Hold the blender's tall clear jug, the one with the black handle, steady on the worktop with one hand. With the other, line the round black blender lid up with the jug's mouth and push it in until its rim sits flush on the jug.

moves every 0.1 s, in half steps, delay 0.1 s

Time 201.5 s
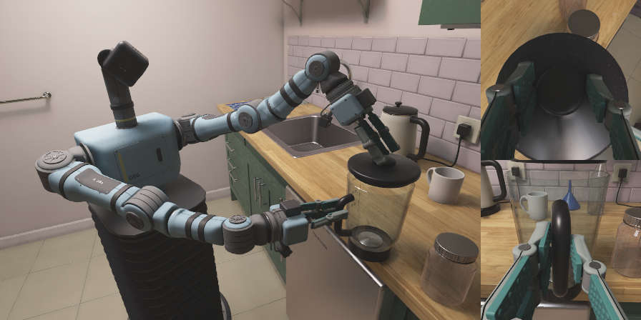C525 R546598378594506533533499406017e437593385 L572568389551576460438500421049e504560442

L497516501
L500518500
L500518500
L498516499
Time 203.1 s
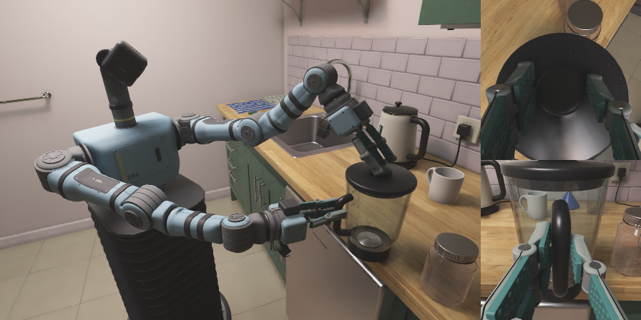C525 R545598378594507532532499405017e437593385 L571574390551576460438500422049e506569441

L513544493
L513542493
L512532495505498506500
L509520497503498503500
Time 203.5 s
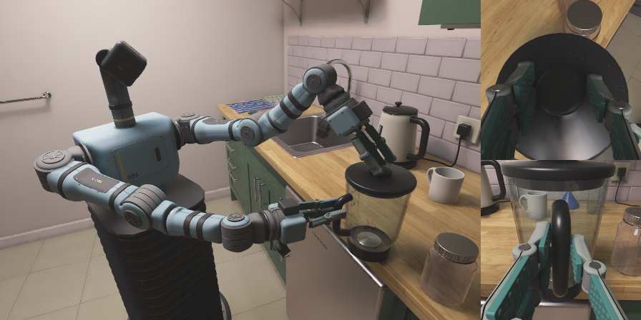C525 R545598378594507532532499405017e437593385 L571574390551576459438500422049e506569441

L507506498
L506496500502498501500
L504494501
hold
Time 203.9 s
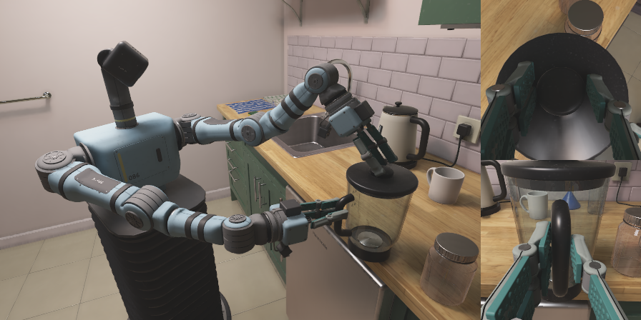C525 R546598378594507533533500406017e437593385 L572574389551577461438500421049e506568441

hold
L500496500499500497525
L500498500
L495494503
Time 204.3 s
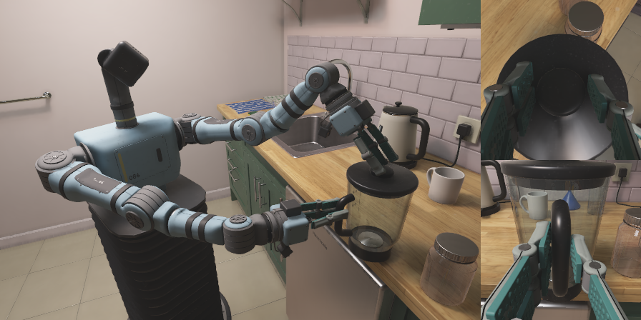C525 R546598378594506533533499406017e437593385 L572574389551576460438500421065e506568441

L487484508
L476468516
L473456525
L494456546501504496500
